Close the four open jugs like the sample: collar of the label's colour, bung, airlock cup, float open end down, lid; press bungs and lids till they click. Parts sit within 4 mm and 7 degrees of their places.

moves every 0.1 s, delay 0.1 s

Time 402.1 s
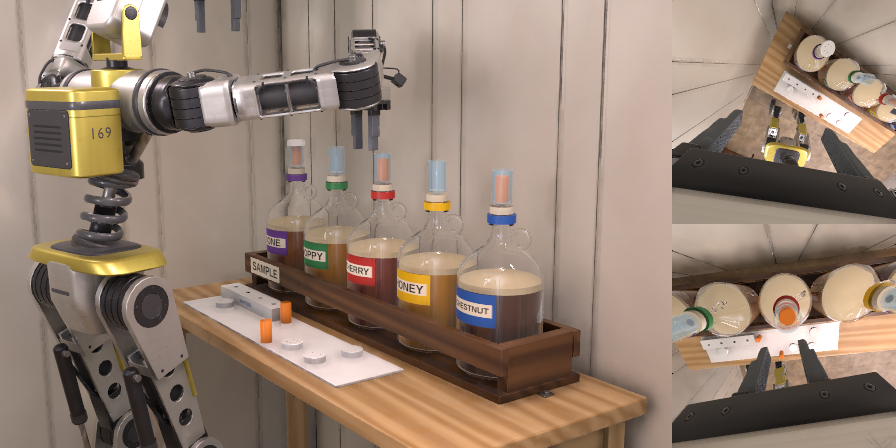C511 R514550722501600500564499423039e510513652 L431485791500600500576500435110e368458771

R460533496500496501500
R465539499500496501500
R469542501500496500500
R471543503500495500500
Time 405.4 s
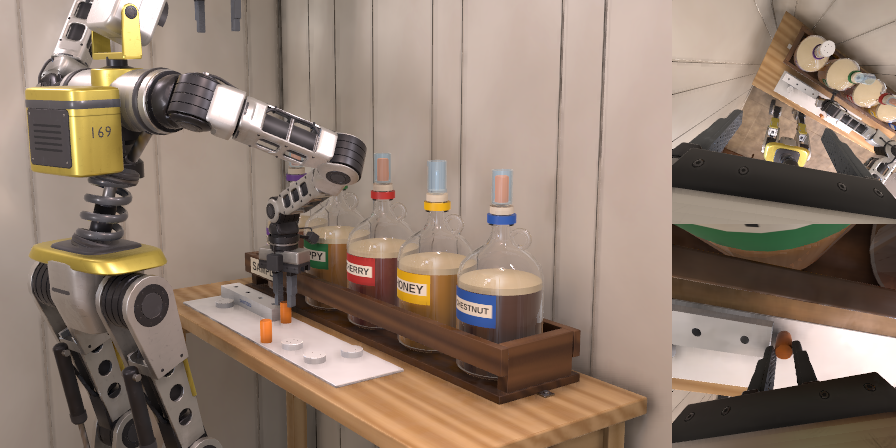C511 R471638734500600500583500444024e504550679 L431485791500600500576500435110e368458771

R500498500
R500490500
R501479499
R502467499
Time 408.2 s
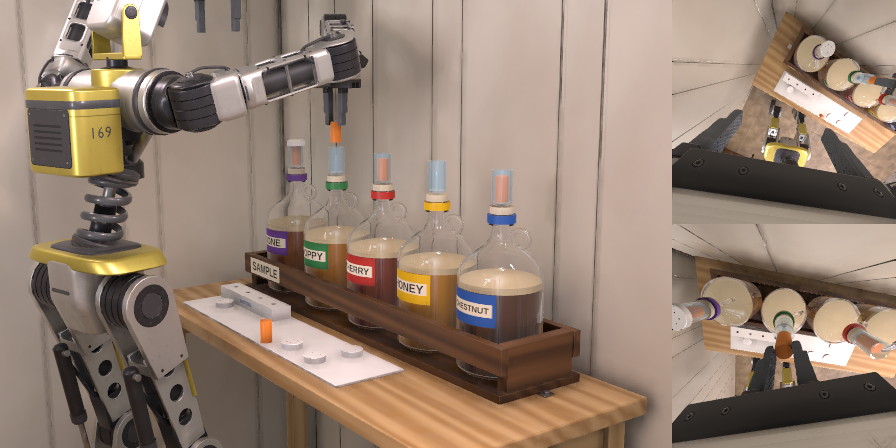C511 R501539764500600500583500444024e502501694 L431485791500600500576500435110e368458771

R500501500
hold
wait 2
R499500501
hold
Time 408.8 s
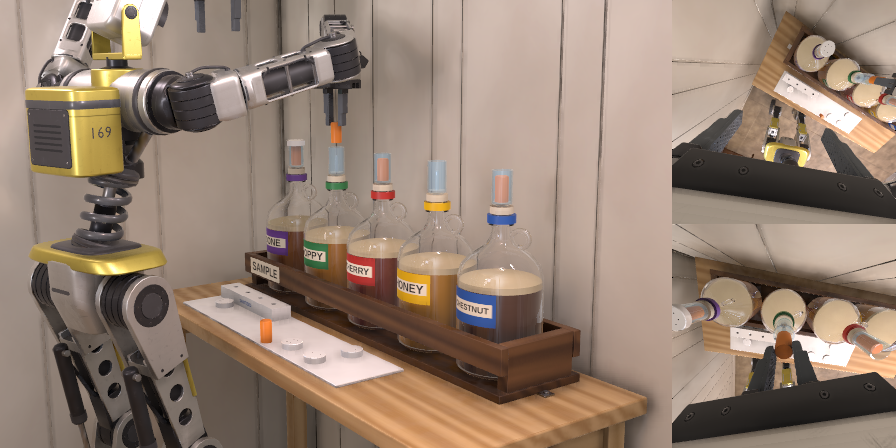C511 R501539764500600500583500444024e502501694 L431485791500600500576500435110e368458771

hold
hold
R500506500
R500512499
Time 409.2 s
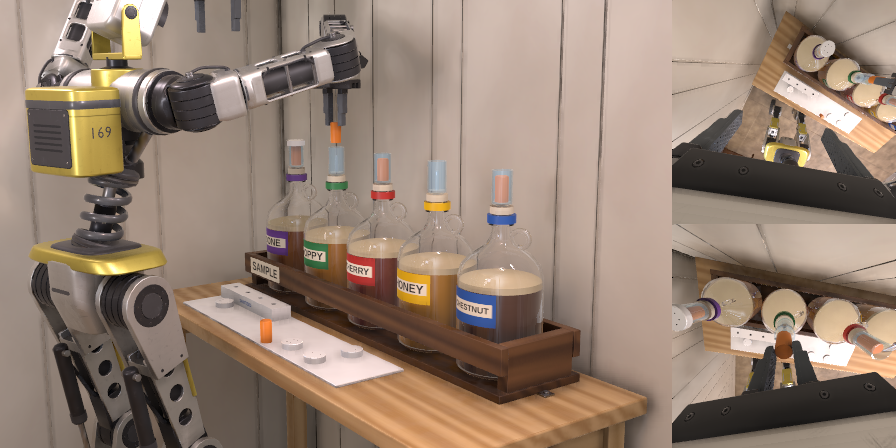C511 R500540765500600500583500444024e502501695 L431485791500600500576500435110e368458771

R500516499
R500517500
R500518500
R500516500
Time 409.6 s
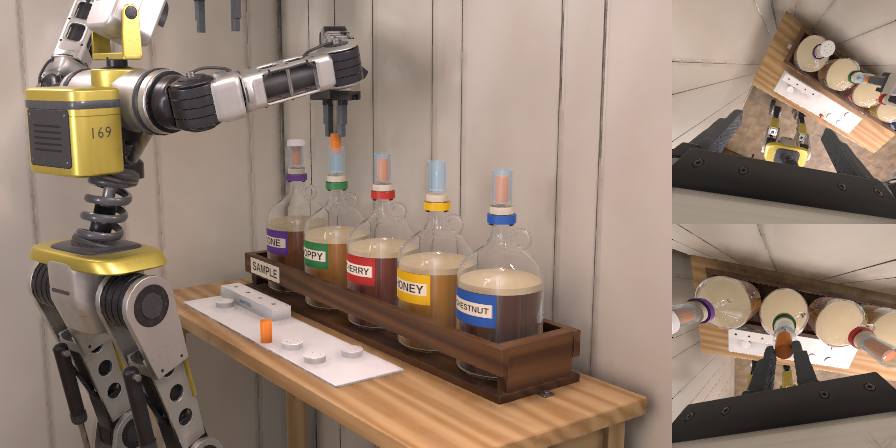C511 R500547765500600500583500444024e503505694 L431485791500600500576500435110e368458771

R500512500
R500507500
R500503500
R500501500500500500515
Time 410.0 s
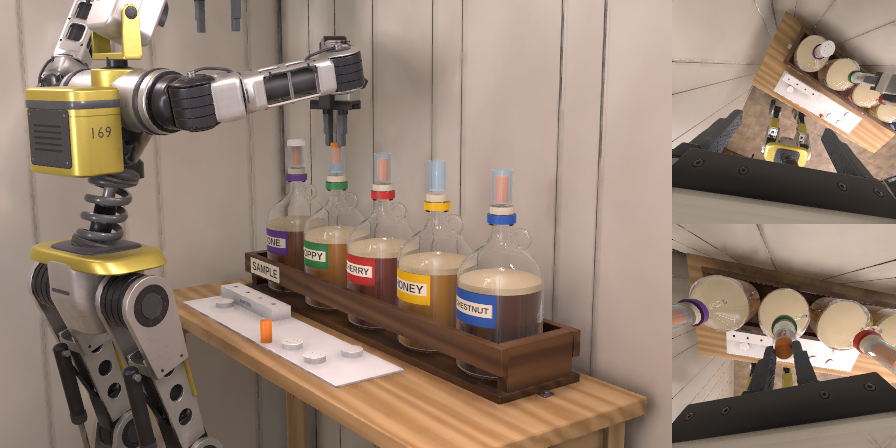C511 R500551765500600500583500444024e504507693 L431485791500600500576500435110e368458771

hold
hold
hold
hold
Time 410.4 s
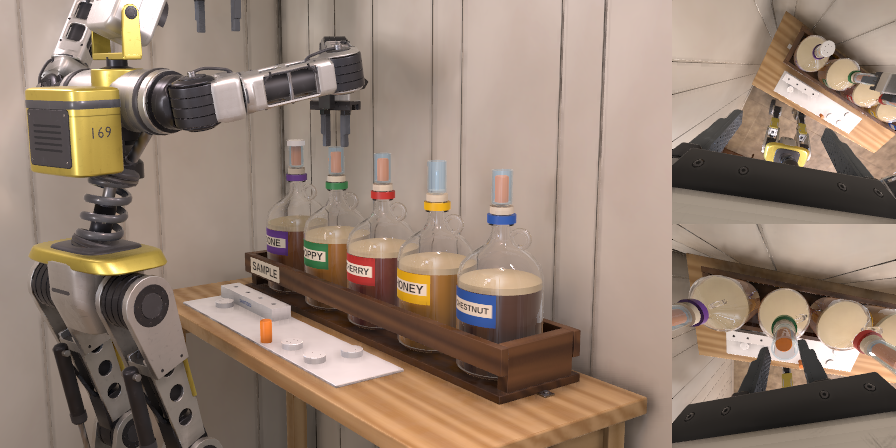C511 R500551765500600500583500444039e504508693 L431485791500600500576500435110e368458771

hold
R495496493
R490493484
R483497473e508495477
R476506464500501500500
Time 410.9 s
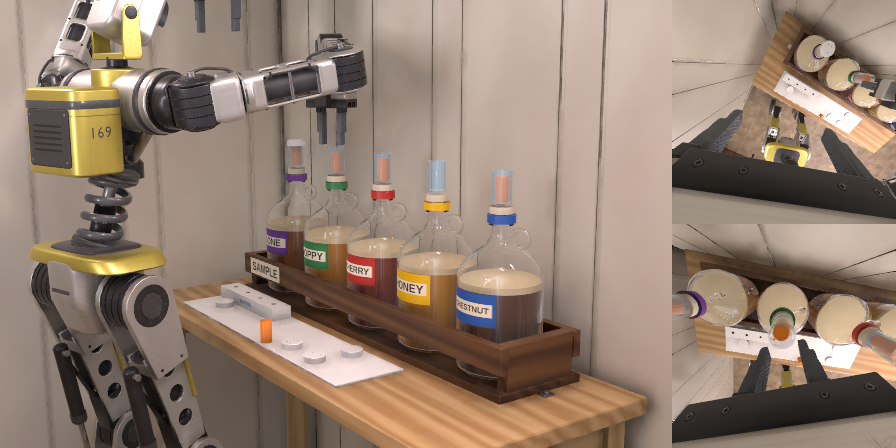C511 R497550760500600500583500444039e505507690 L431485791500600500576500435110e368458771

R474518461
R475529463499501501500
R478538467499502501500
R480543471
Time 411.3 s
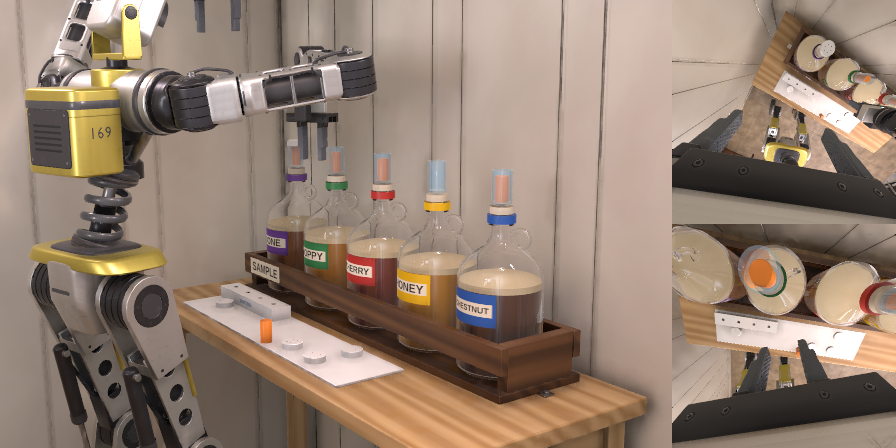C511 R486559744500600500582500443039e509510677 L431485791500600500576500435110e368458771

R482545473500501501500
R484546474500501500500e503517483
R485547475500502500500e502515485
R486547476
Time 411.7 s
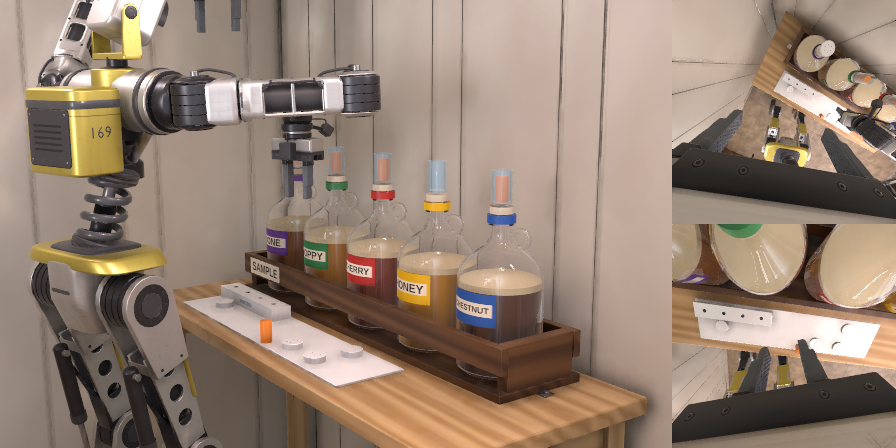C511 R479579732501600500581500441039e511518669 L431485791500600500576500435110e368458771

R486547476500502501500
R486547475
R487547474500501500500
R487546473500502500500
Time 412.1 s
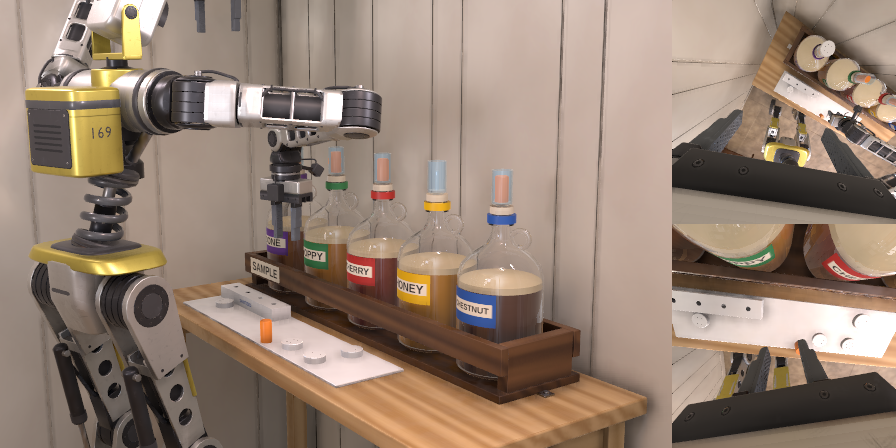C511 R473600721500600500579500439039e511527663 L431485791500600500576500435110e368458771

R487545472
R486544470500501500500e496518490
R486541470500501500500
R487536472500502500500
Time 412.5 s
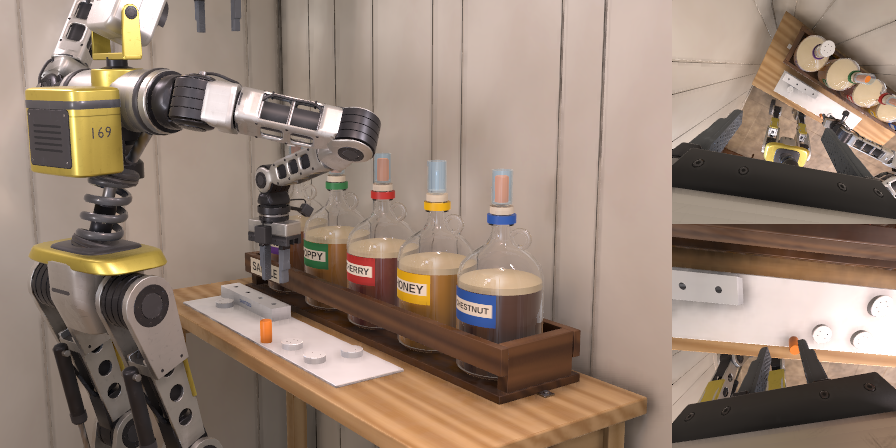C511 R467620709500600500578500437039e510536658 L431485791500600500576500435110e368458771

R490528476
R493519482
R496510490
hold
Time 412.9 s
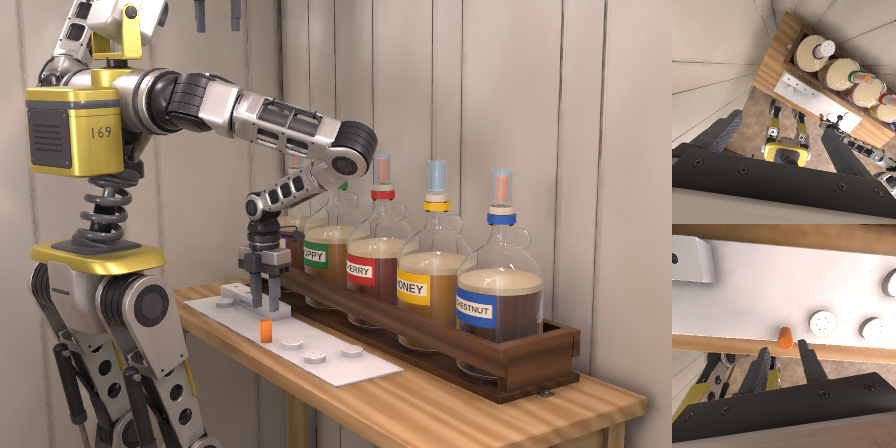C511 R463631699500600500577500436039e507542654 L431485791500600500576500435110e368458771

hold
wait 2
R500509500
R500518500
R500517500
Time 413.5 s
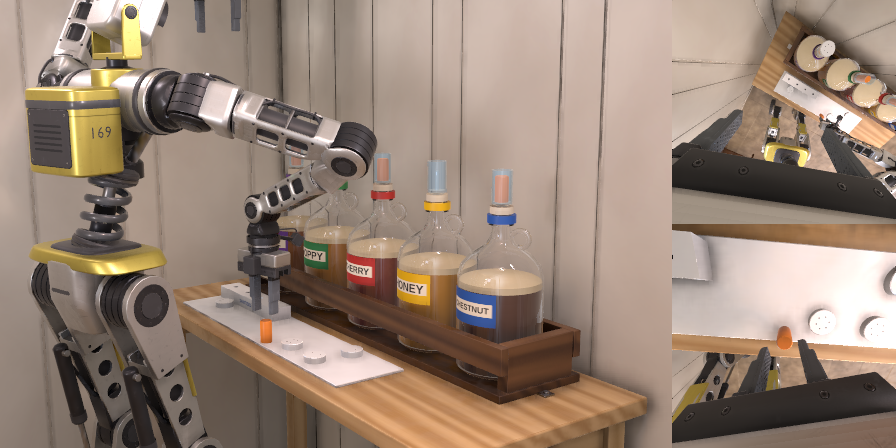C511 R462633699500600500577500436039e507544654 L431485791500600500576500435110e368458771

R500511500
R500506500
hold
hold
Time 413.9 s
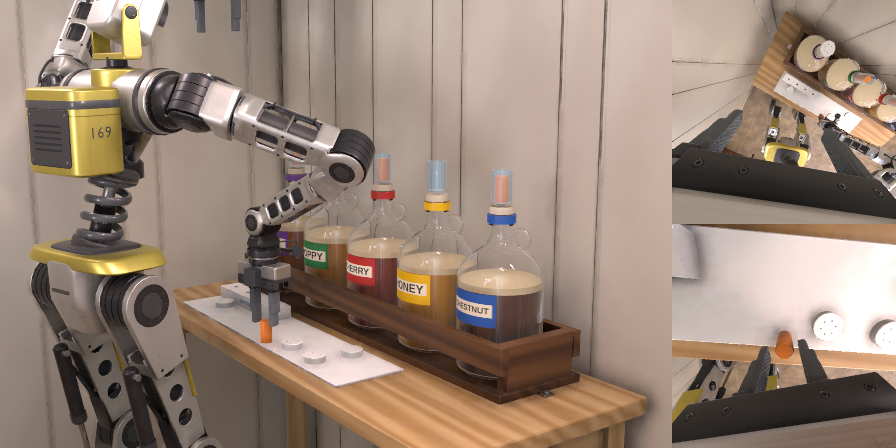C511 R462638699500600500577500436039e506546655 L431485791500600500576500435110e368458771

hold
hold
R500500500500500500475
hold
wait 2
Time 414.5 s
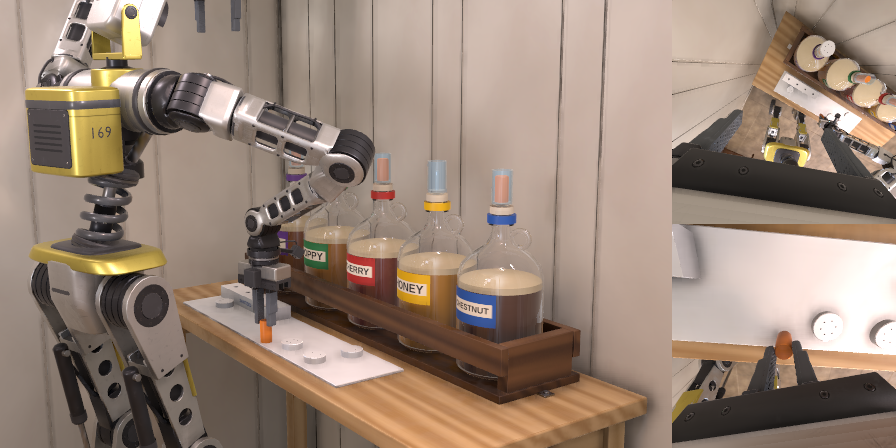C511 R462638699500600500577500436024e506546655 L431485791500600500576500435110e368458771

R501498500
R503491501
R508482503
R519474505500501500500
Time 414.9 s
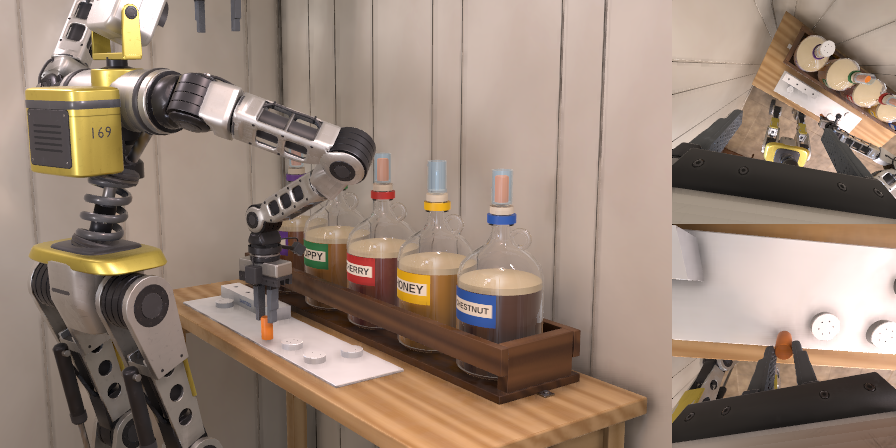C511 R463636699500600500577500436024e507545654 L431485791500600500576500435110e368458771

R530468507500503500500e505472484
R534462507500503500500
R535459506500503500500
R534457504499504500500
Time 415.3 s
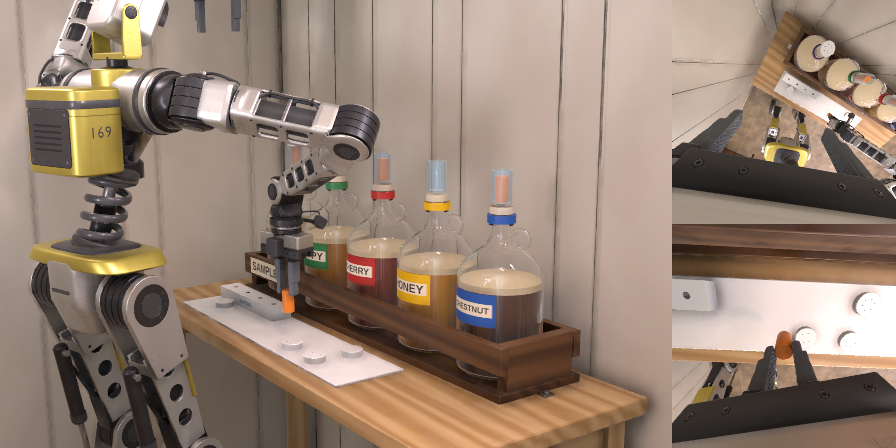C511 R476620702500600500575500433024e508534647 L431485791500600500576500435110e368458771

R532456503499505500500
R531455502500505500500
R531454500500504499500
R530454499499505499500
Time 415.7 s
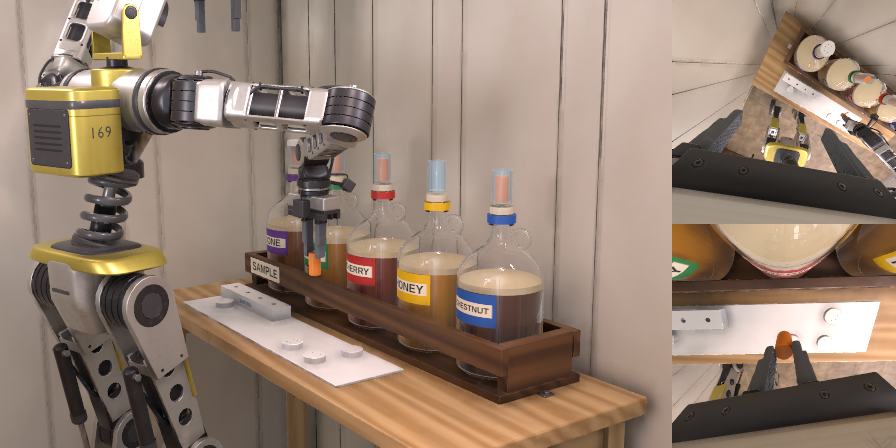C511 R490601703500600501570501428024e506525637 L431485791500600500576500435110e368458771

R529454498499505500500
R529454497500505500500
R529453495500506500500
R529453494499506500500
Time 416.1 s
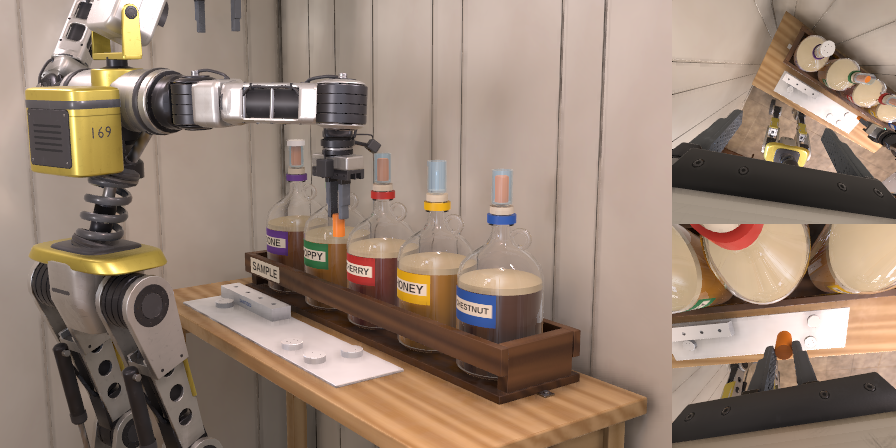C511 R503580702500600501564501423024e504521630 L431485791500600500576500435110e368458771

R529454494499505500500
R530455493499505500500
R531456492500505499500
R533457491500505499500e501489505
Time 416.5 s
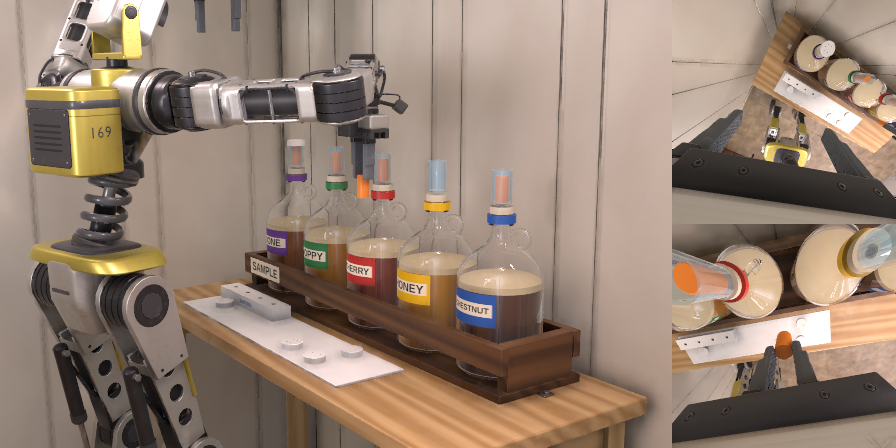C511 R516559699499600500558501418024e503518629 L431485791500600500576500435110e368458771

R535459489499505500500
R538463487499505500500
R541469486500505499500
R544479485500504499500
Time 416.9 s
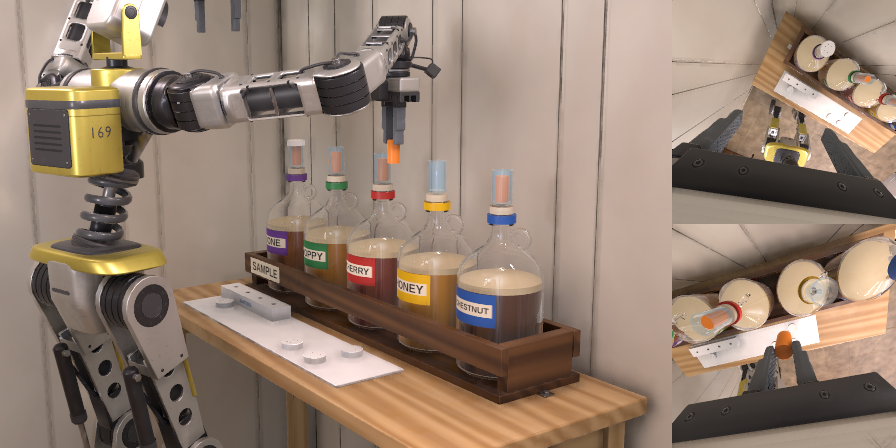C511 R532542694499600500551501414024e504514632 L431485791500600500576500435110e368458771

R544491485500504499500
R536501488499503499500
R526507492499502499500
R514506496
